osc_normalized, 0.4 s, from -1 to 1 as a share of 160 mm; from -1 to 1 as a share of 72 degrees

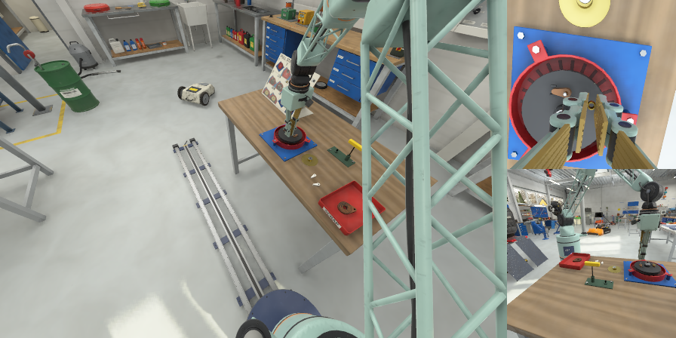R 765 495 100, 0 0 -100, -90 43 0, 10. Base. Camera 42 252 696, 52 34 -78, 55 -83 0

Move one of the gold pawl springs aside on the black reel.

[-0.017, 0.015, -0.127, 0.000, 0.000, 0.000, 1.00, 0.000, 0.000, 0.000]
